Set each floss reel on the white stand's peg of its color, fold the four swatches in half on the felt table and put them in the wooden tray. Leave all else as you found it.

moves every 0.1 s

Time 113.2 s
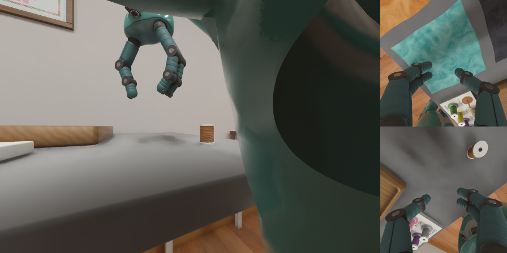C499 R484485305499600500595501468051t500465645i512534646m488533646e543441344 L336482235500600500515500599043t500531645i512470646m488470647e375453177 E457500

R544502523
R542502523
R538502521
R533502518
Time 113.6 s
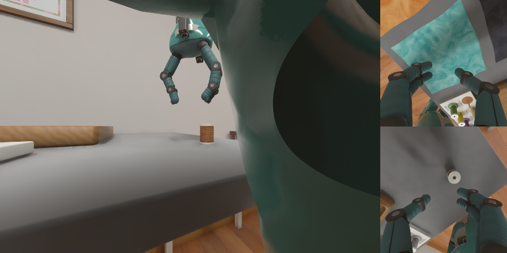C499 R501486315499600499595501468051t500465645i512534646m488533646e567447341 L336482235500600500515500599043t500531645i512470646m488470647e375453177 E457500

R527504514
R518507509
R510509505
R504506502
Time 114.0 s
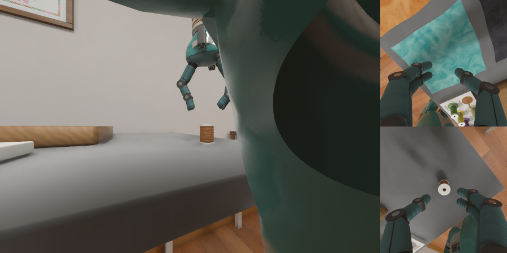C499 R508489318500600499595500468051t500465645i512534646m488533646e578450336 L336482235500600500515500599043t500531645i512470646m488470647e375453177 E457500

hold
hold
R500503500t500504500i500496500m500497500
R500506501t500503499i500499500m500498500
R499510500t500506499i500496500m500496500
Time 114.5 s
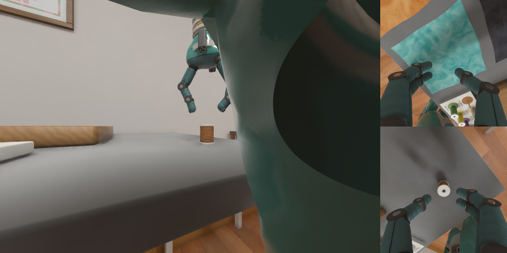C499 R509490318500600500595500468047t500468645i512532646m488532646e578451336 L336482235500600500515500599043t500531645i512470646m488470647e375453177 E457500

R499513500t500501500i500500501m500500501
R499516500t500504500i500497500m500497500
R500517500t500499501i500499500m500499500
R500516500i500499500
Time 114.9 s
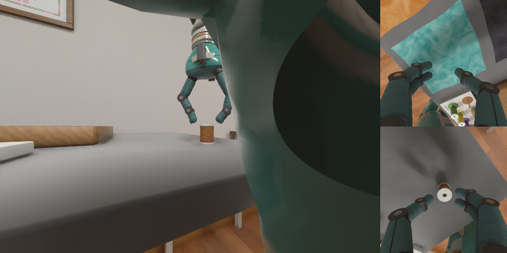C499 R508497318500600500595500468042t500471645i512530646m488530646e579452336 L336482235500600500515500599043t500531645i512470646m488470647e375453177 E457500

R500514499
R500511500
R500508500
R500504500
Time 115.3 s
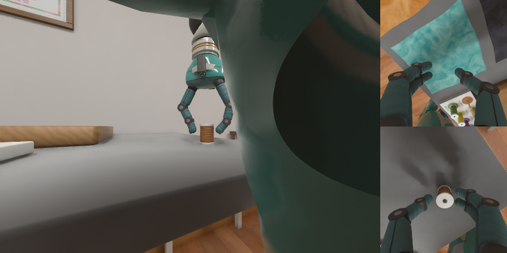C499 R508501318500600500595500468044t500469646i512530646m488530646e580452336 L336482235500600500515500599043t500531645i512470646m488470647e375453177 E457500

hold
hold
Rt500505500i500495500m500495500
hold
Rt500505500i500495500m500495500
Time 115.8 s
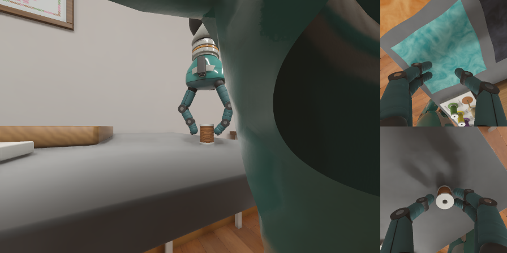C499 R508502318500600500595500468036t500473646i512526646m488526646e580453336 L336482235500600500515500599043t500531645i512470646m488470647e375453177 E457500

Rt500505500i500495500m500495500
Rt500505500i500495500m500495500
Rt500505500i500495500m500495500
Rt500505500i500495500m500495500
Rt500501500i500495500m500501500
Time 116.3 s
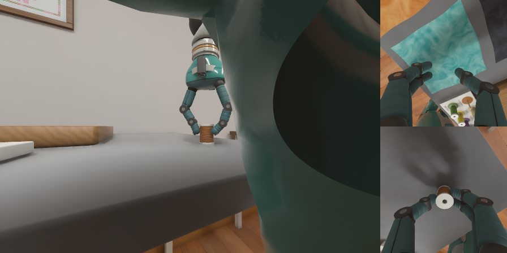C499 R508502318500600500595500468025t500479646i512521647m488521647e580452336 L336482235500600500515500599043t500531645i512470646m488470647e375453177 E457500

Rt500504498i500498499m500497499
Rt500509497i500495498m500494498
Rt500511496i500494498m500492498
Rt500508497i500495498m500494498
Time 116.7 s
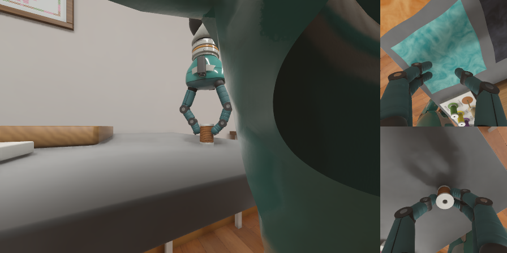C499 R508502318500600500595500468024t500480645i512520647m488521646e580453336 L336482235500600500515500599043t500531645i512470646m488470647e375453177 E457500

Ri500494498
Rm500493498
hold
hold
R500494500t500508497i500493498
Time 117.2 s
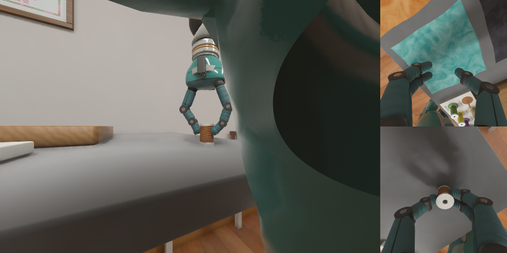C499 R508502318500600500595500468024t500480645i512520646m488521646e580453336 L336482235500600500515500599043t500531645i512470646m488470647e375453177 E457500

R500487500t500509497
R500480500
R499474500m500492498
R498467499
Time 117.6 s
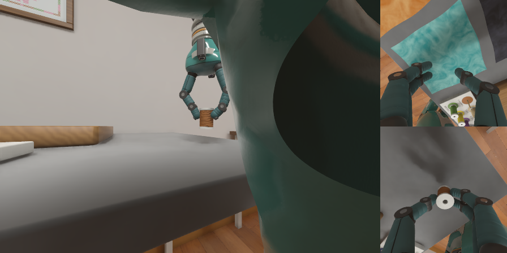C499 R508492318500600500595500468023t500480645i512520646m488520646e579451336 L336482235499600500515500599043t500531645i512470646m488470647e375453177 E457500

R494463497i500492498
R481471491t500510497e469486511
R468483484m500491498
R460493480
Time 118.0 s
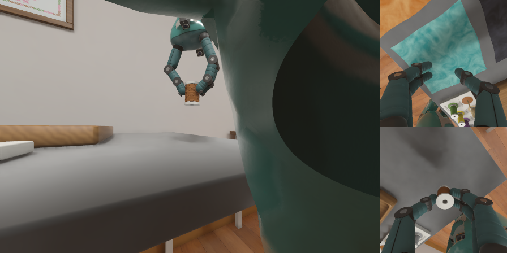C499 R498481313500600500595500468023t500480645i512520646m488520647e566446341 L336482235499600500515500599043t500531645i512470646m488470647e375453177 E457500

R458499478
R458501478500500500500
R458500478e447487501
R458500478e450487497
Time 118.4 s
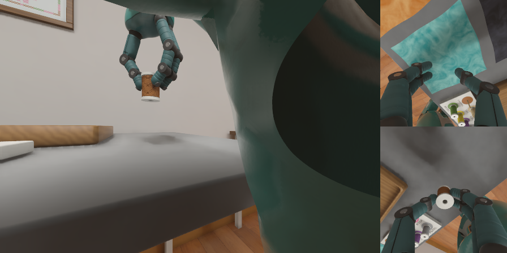C499 R479481303501600500595499468023t500480645i512520646m488520647e542440344 L336482235499600500515500599043t500531645i512470646m488470647e375453177 E457500

R458500478e451490494
R458501478e451493492
R458501478e454493489
R458501478
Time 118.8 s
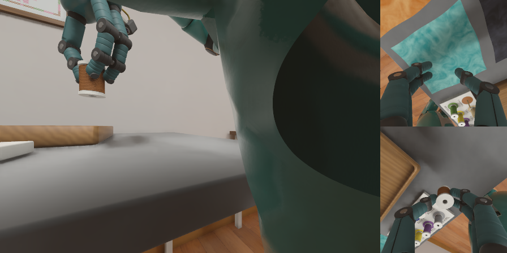C499 R461481294501600500595499468023t500480645i512520646m488520647e521437340 L336482235499600500515500599043t500531645i512470646m488470647e375453177 E457500

R458501478
R458500479
R458500478
R458501478
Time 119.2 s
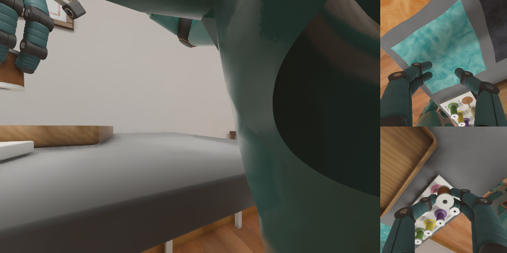C499 R442481284501600499595499468023t500480645i512520646m488520647e501436332 L336482235499600500515500599043t500531645i512470646m488470647e375453177 E457500

R458501478
R457500478501500501500
R458500478e467499468
R458500478e470499466
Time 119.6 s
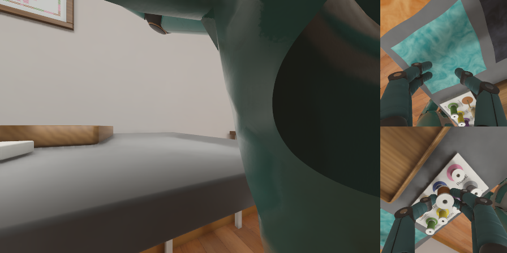C499 R424481275501600500595499468023t500480645i512520646m488520647e485436319 L336482235499600500515500599043t500531645i512470646m488470647e375453177 E457500

R458500478
R458500478
R458501478
R459500479
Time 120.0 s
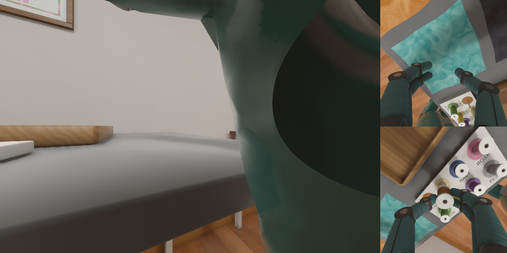C499 R408481266501600500595499468023t500480645i512520646m488520647e471438301 L336482235499600500515500599043t500531645i512470646m488470647e375453177 E457500

R462500481
R467500483
R473501486
R481503491
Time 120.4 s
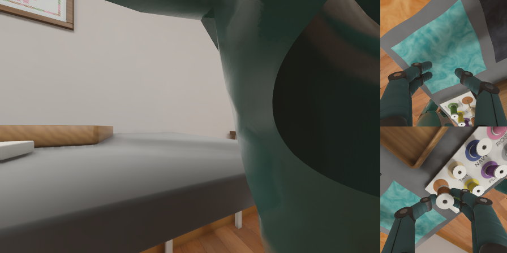C499 R393482258501600500595499468023t500480645i512520646m488520647e462443278 L336482235499600500515500599043t500531645i512470646m488470647e375453177 E457500

R488505495
R494503498
R498501499
R499500500500500501500
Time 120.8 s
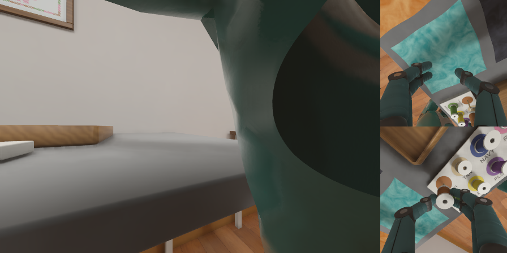C499 R390483258501600500595499468023t500480645i512520646m488520647e461446268 L336482235499600500515500599043t500531645i512470646m488470647e375453177 E457500

hold
hold
hold
R501502500
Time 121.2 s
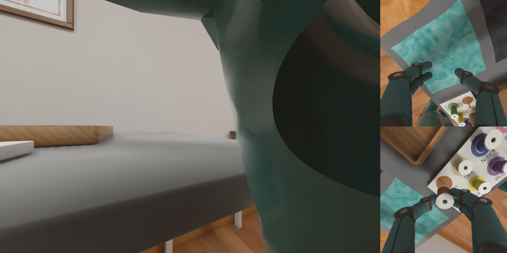C499 R390483257500600500595500468023t500480645i512520646m488520647e461446269 L336482235500600500515500599043t500531645i512470646m488470647e375453177 E457500

R501504501
R501504501
R501504500
R500505500
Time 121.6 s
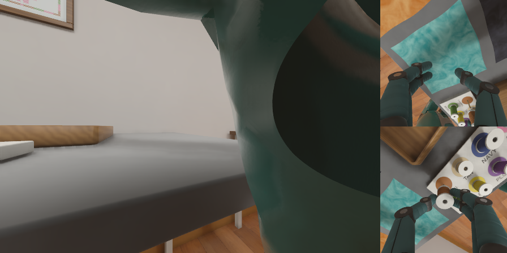C499 R391485258500600500595500468023t500480645i512520646m488520647e461446274 L336482235500600500515500599043t500531645i512470646m488470647e375453177 E457500

R500505500
R500505500
R500504500
R500504500
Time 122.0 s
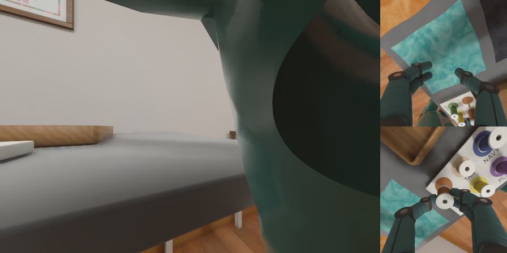C499 R391487258500600500595500468023t500480645i512520646m488520647e461446275 L336482235500600500515500599043t500531645i512470646m488470647e375453177 E457500

R500505500m500491496
R500505501
R500505500
R500505500
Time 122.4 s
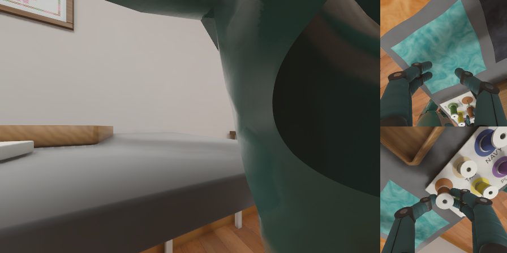C499 R391489258500600500595500468023t500480645i512520646m488520646e461447277 L336482235500600500515500599043t500531645i512470646m488470647e375453177 E457500

R500506500
R500505500
R500505500
R500505500
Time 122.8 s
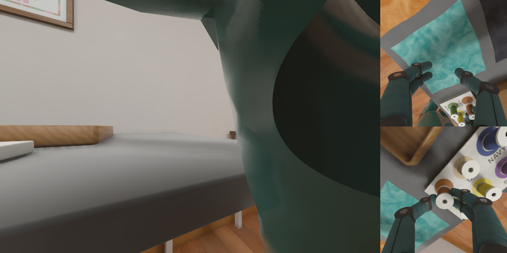C499 R391492258500600500595500468023t500480645i512520646m488520646e461448279 L336482235500600500515500599043t500531645i512470646m488470647e375453177 E457500

R500505500
R500505500
R500505500
R500505500
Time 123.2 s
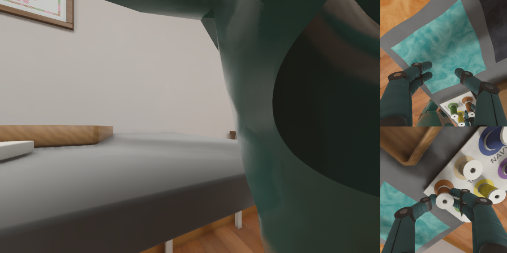C499 R391494258500600500595500468023t500480645i512520646m488520646e461449280 L336482235500600500515500599043t500531645i512470646m488470647e375453177 E457500

R500505500
R500505500
R501505500
R501504499
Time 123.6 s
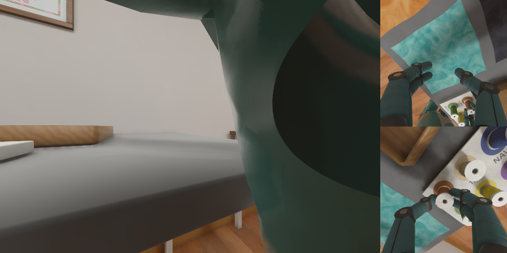C499 R391496258500600500595500468023t500480645i512520646m488520646e461449281 L336482235500600500515500599043t500531645i512470646m488470647e375453177 E457500

R500503499
R500503499
R500503500
hold
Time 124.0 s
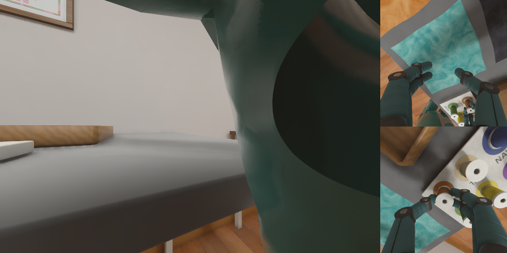C499 R391497258500600500595500468023t500480645i512520646m488520646e461450282 L336482235500600500515500599043t500531645i512470646m488470647e375453177 E457500

hold
Rt500508498i500494498m500494499
Rt500503499i500498499m500498499
Rt500499500i500501500m500501500
Rt500498500i500502500m500502500
Rt500497500i500503500m500503500
Rt500496500i500504500m500504500
Rt500493500i500507500m500507500
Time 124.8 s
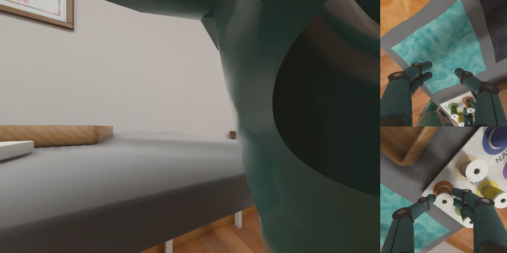C499 R391497258500600500595500468032t500475646i512524646m488524646e461450282 L336482235500600500515500599043t500531645i512470646m488470647e375453177 E457500

hold
hold
hold
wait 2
R500496500t500496499i500504500m500504500
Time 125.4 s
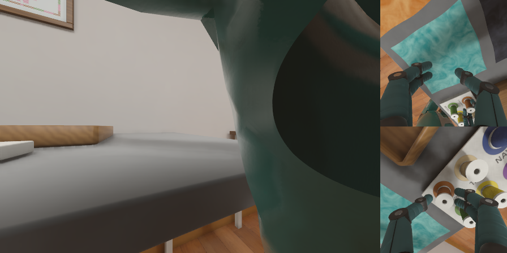C499 R391497258500600500595500468042t500470646i512529646m488529646e461450282 L336482235500600500515500599043t500531645i512470646m488470647e375453177 E457500

R500491500t500493499i500507500m500507500
R500485499t500494500
R500482499
R500480500i500502500
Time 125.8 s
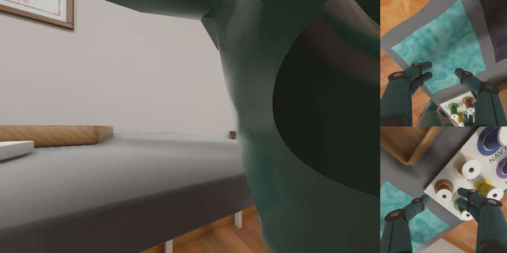C499 R391491258500600500595500468054t500464645i512535646m488535646e461448279 L336482235500600500515500599043t500531645i512470646m488470647e375453177 E457500

R500481501
R500484500
R500489499
R500494500
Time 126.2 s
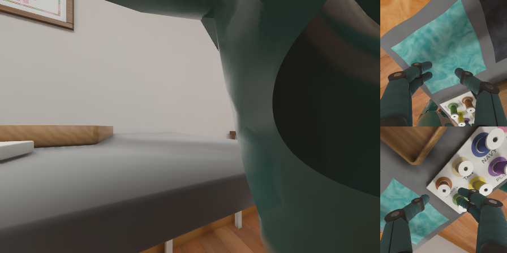C499 R391484258500600499595500468055t500463646i512535646m488535646e461446274 L336482235500600500515500599043t500531645i512470646m488470647e375453177 E457500

hold
hold
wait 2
L500500501
L501500501 B500501500
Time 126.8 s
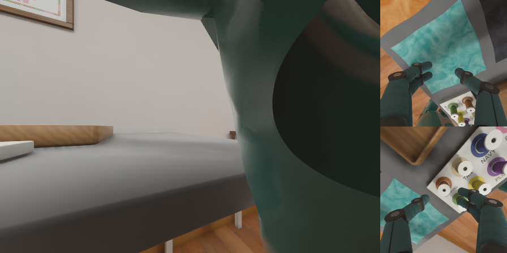C499 R391484258500600500595500468055t500463646i512535646m488535646e461445273 L336482235500600500515500599043t500531645i512470646m488470647e375453178 E457500

R501500501
R502500501 L501500500 B500502499
L502500501 B501503499
R502500501 L502500501 B501503499
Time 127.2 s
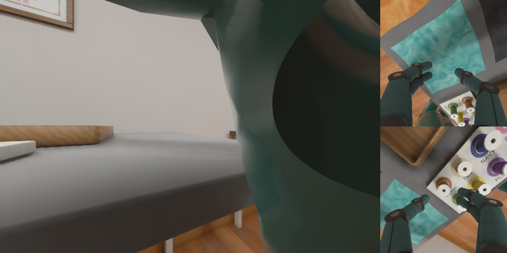C499 R391484258500600500595500468055t500463646i512535646m488535646e461445275 L337482235499600500515500599043t500531645i512470646m488470647e374453177 E457500

R502500501 L502500500 B500503499
R503499502 L504499501 B500504499
R504499501 L504499501500499500500 B501504499
R503501501500499500500 L503501501 B501505499
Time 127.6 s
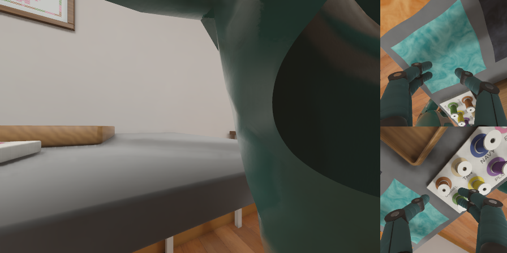C500 R390481260500600500595500468055t500463646i512535646m488535646e459441281 L336479237499600500514500599043t500531645i512470646m488470647e372450179 E457500

R503501502 L504501501 B501505499
R504499502 L505500501 B501505498
R505499502 L505499501 B501506498
R505500503 L504500502 B501507498
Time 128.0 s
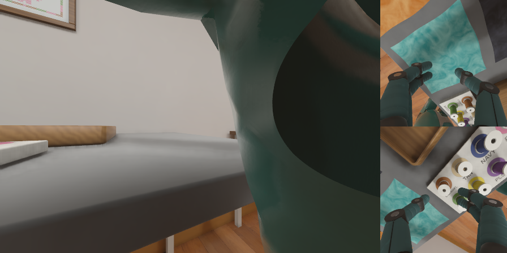C500 R394486262500600500595500469055t500463646i512535646m488535646e463445285 L340485238499600500514500599043t500531645i512470646m488470647e375456179 E457500

R505501502 L504500501 B501507498
R506501502 L506500502500499500500 B501507498
R506500503500499500500 L507500502 B501508498
R506500503 L507500502 B501508498
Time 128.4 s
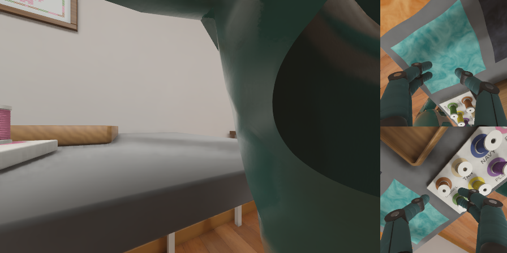C499 R399479260500600500595500469055t500463646i512535646m488535646e466437286 L344477236499600500513500599043t500531645i512470646m488470647e377449175 E457500

R506500503 L506500501 B501509498
R507500503 L507500502 B501509498
R507500503500499500500 L507500502500499500500 B501509497
R507500503 L507500503 B502510497
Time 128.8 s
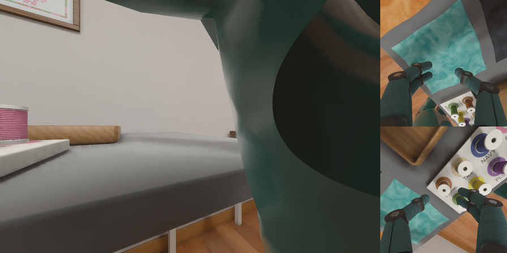C500 R399482258499600500596501471055t500463646i512535646m488535646e466439289 L346480233499600500512500599043t500531645i512470646m488470647e376451171 E457500

R508499504 L508500503 B502510497
R508500504 L508500503 B502510497
R508500504500499499500 L509500503500499500500 B501511497
R508500504 L509500503 B501512497
